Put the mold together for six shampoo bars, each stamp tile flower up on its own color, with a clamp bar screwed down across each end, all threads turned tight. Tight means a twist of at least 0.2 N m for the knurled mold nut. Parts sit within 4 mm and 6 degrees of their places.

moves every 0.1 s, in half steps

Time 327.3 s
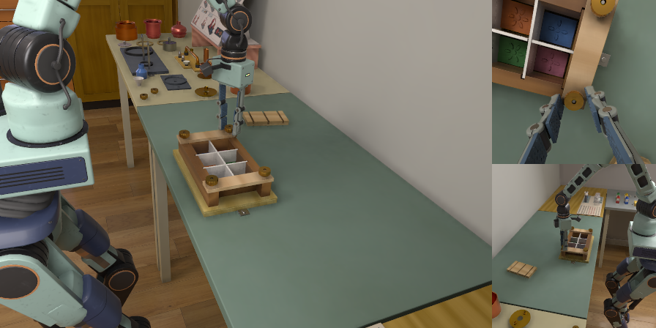C531 R499621503499600500420499560037e440491480

R500488498500486500500
R501470494500468500500
R503438472500440500500
R504412450500414500540
R506406436500412500540
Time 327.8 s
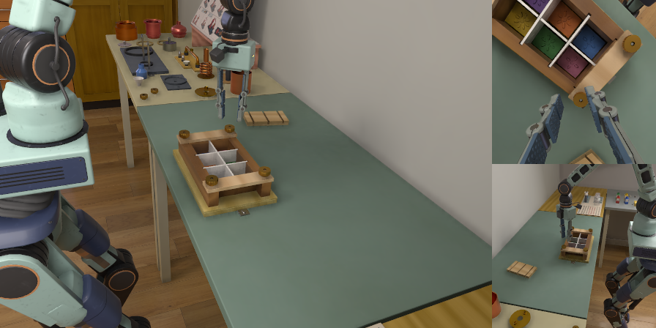C531 R499606495500600500401500513041e437484469

R506412434500422500540
R503440456498450500540
R502470482498480500532
R500492500498494502500
hold
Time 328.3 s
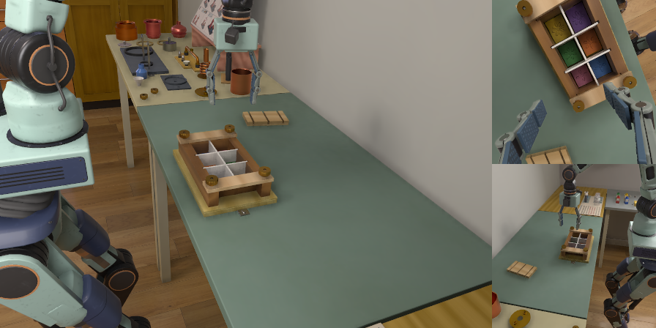C531 R500595487501600500402501482090e432478457

hold
R500500500
hold
hold
hold
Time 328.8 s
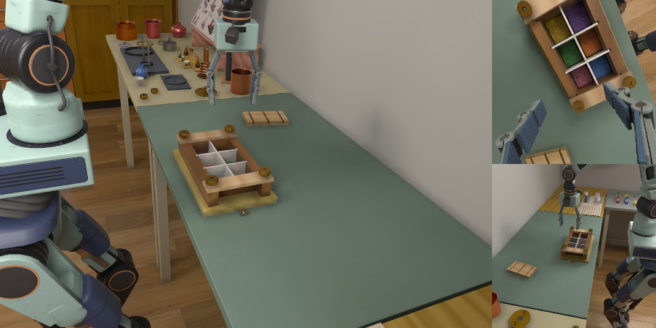C531 R500595487500600500402500482090e432478458

hold
hold
hold
hold
hold
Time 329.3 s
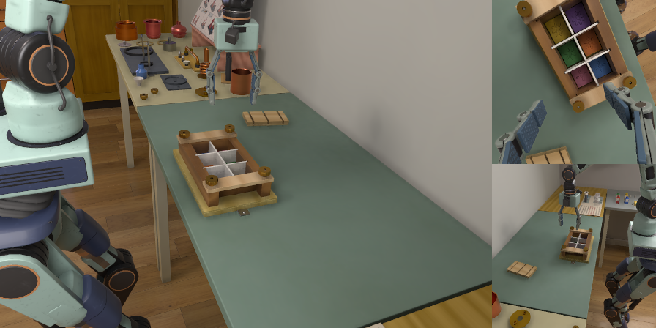C531 R500595487500600500402500482090e432478458

done
